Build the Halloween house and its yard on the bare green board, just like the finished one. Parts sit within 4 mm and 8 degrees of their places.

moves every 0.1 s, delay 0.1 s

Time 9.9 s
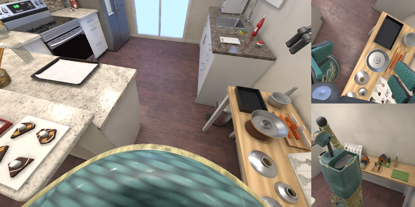C551 R628543344504596527600499491112e536449258 E517551

B500500479
R501500500 B499500474
R500499498 B499500469
B500500464
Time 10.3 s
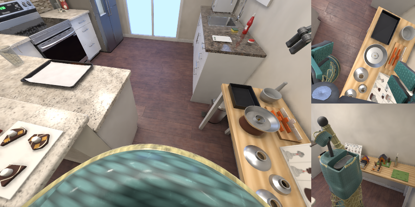C551 R628544344504596527600499491112e536449258 E517551

R500500500 B500500459
B500500454
R500500499 B500500449
R500499498 B500500445
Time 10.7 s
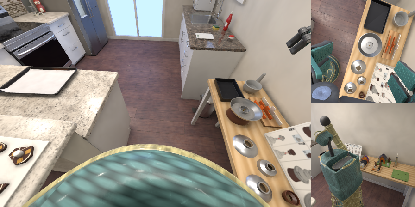C551 R628544344504596527600499491112e536449258 E517551

B500500441
B500500437
R500500500 B500500434
B500500431
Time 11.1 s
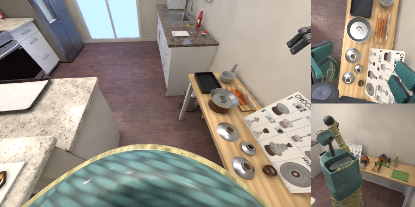C551 R628543344504596527600499491112e536449258 E517551

B500500427
B500500424
B500500422
B500500420
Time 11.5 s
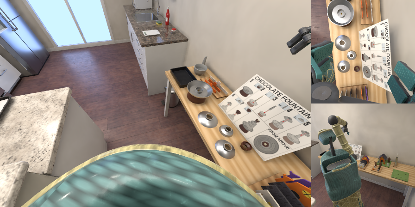C551 R629543344504596527600499491112e536449258 E517551

R500499499 B500500418
B500500416
B500500415
B500500414
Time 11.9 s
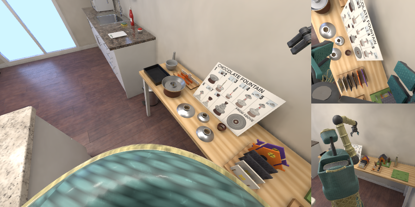C551 R629543343504596527600499491112e536449258 E517551

B500500414
B500500414
B500500414
B500500415
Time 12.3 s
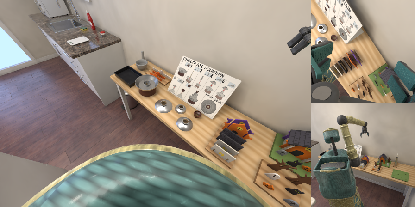C551 R629543343504596527600499491112e536449258 E517551

B500500416
R499500500 B500500417
B500500418
B500500421
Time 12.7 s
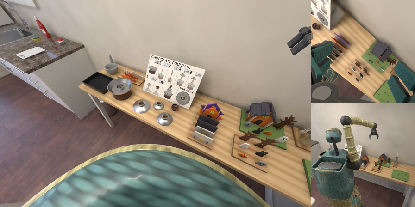C551 R629543343504596527600499491112e536449258 E517551

B500500423
B500500426
B500500429
B500500432
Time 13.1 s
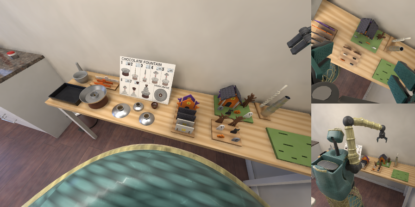C551 R629543343504596527600499491112e536449258 E517551

B500500436
B500500440
B500500443
R499500501 B500500448
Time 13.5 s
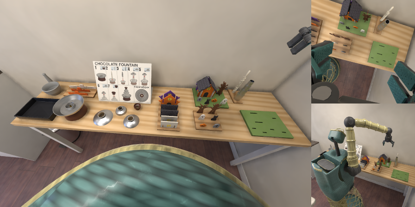C551 R629543343504596527600499491112e536449258 E517551

B500500453
B500500457
R498499500 B500500461
B500500467
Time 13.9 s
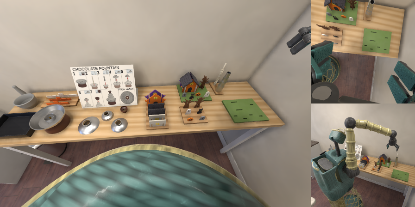C551 R629543344504596527600499491112e536449258 E517551

B500500472
R499500501 B500500478
B500500483
R499500502 B500500488
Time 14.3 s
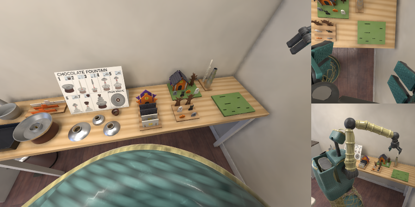C551 R628543344504596527600499491112e536449258 E517551

R499500501 B500500494
hold
hold
hold
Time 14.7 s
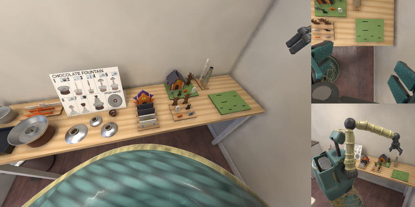C551 R628543344504596527600499491112e536449258 E517551

hold
E498500
E482500
E457500
E435500
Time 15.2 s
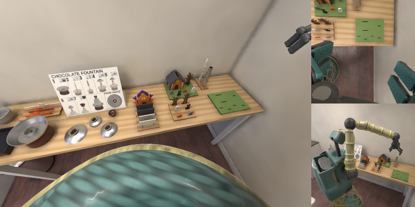C551 R626543346503596527600499493112e535449259 E516551

E433500
E453500
hold
hold
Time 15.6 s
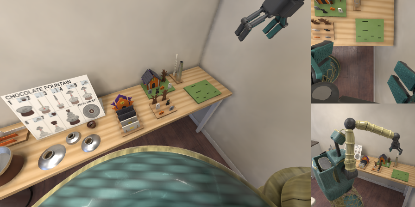C551 R593543375496596527598499518112e527449267 E501551

hold
hold
hold
hold
R494507499500499500460
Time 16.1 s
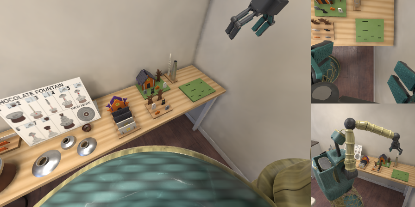C551 R589543378495596527598499521112e526449268 E499551

R488516499500498501460
R481526499501493503460
R476532499502488505460e516496500
R477532498503485506469e522496501
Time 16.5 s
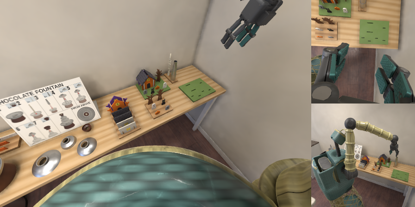C551 R582552377491596527596501528064e528449268 E499551

R478530498503483506500e532495501
R477528498503483507500e542495502
R478528498503483507500e547496504
R479529498503482507500e550499508
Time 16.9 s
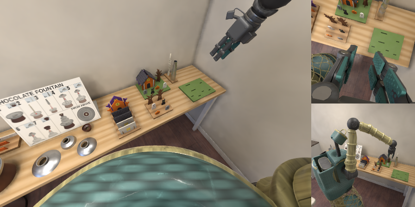C551 R572565377475593527585508551036e541447269 E499551

R478529498503482507500e551502511
R477529498503483508500e551505514
R478528498503483508500
R479528498503482507500
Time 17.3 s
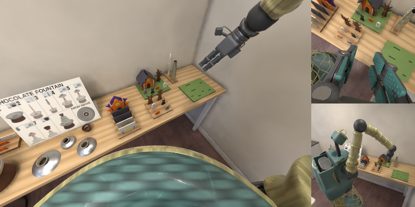C551 R563578376459588522568514572036e562447274 E499551

R478529498503482507500
R478529498503483507500
R479529498503483507500
R479528498503483507500
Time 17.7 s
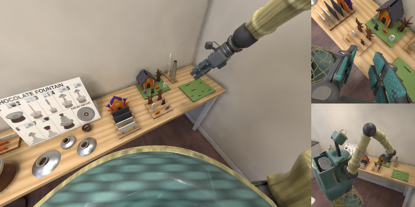C551 R553591375445583513545516588036e581454284 E499551

R478528498503483507500
R478529498503483507500
R478529498503483507500
R478529498503483507500
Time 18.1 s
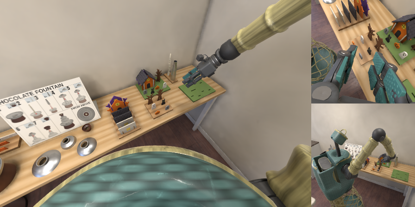C551 R544604374435576501519515597036e596464298 E499551

R479529498503483506500
R479528498503483506500
R478528497503482507500
R479529498503482507500
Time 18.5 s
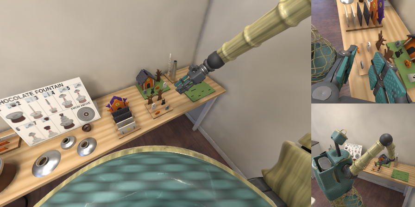C551 R534616373430570486491511599036e603478313 E499551

R479529498503483507500
R479530498503484507500
R479531497503484507500
R480534498502486506500
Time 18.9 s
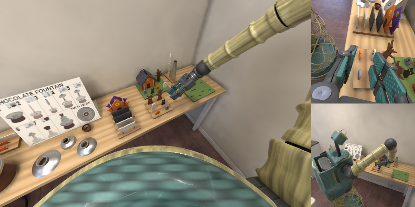C551 R525630372429563470465505594036e604493328 E499551

R481535499502489504500
R486530499502494502500
R493520498501498501500
R498509499
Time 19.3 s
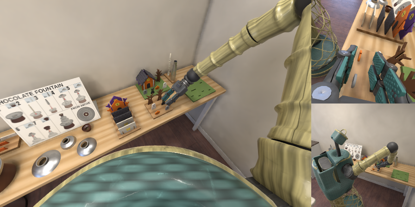C551 R518643371430560461452500588036e601507340 E499551

R500503500
hold
hold
hold
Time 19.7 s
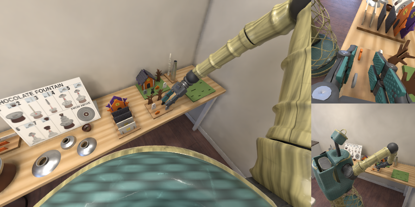C551 R518645372430560462452500588036e601510342 E499551

hold
R501505500
R502511500
R502516500500499500500
R502520499
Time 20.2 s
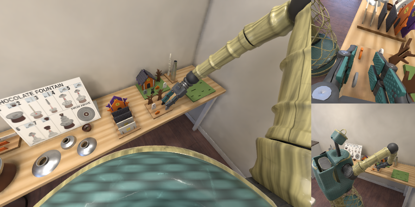C551 R519647372430560462452500588036e601511343 E499551

R501520499
R500517500
R500513500
R500509500
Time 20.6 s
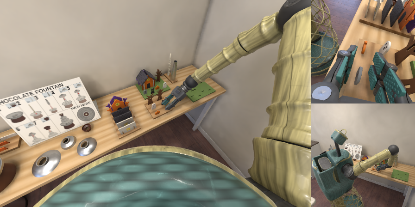C551 R519655372430560461451500587036e601518346 E499551

hold
R499501500
hold
hold
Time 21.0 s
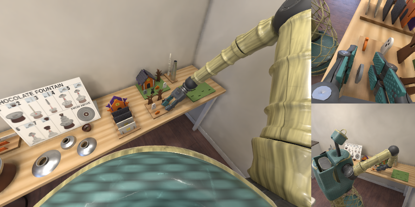C551 R519658372430560461451500587036e601520347 E499551

R500499500500500500464
hold
hold
hold
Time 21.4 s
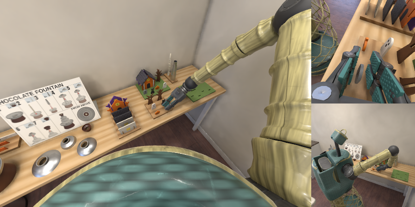C551 R519658372430560461451500587012e601520347 E499551

hold
hold
R500499500
R500491500
R502483501
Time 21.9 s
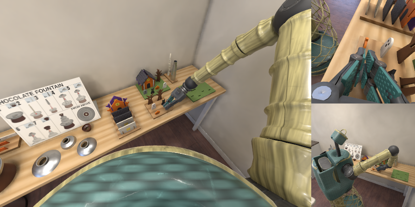C551 R519658372430560461451500587005e601520347 E499551

R512478507
R524478515
R535483523
R541490526
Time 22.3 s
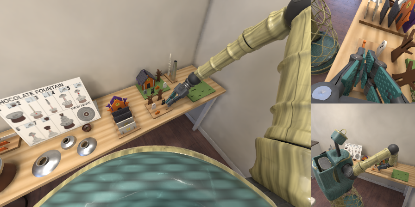C551 R525649375430561461451500587005e603513343 E499551

R544495527
R544497527
R543499527
R543500528
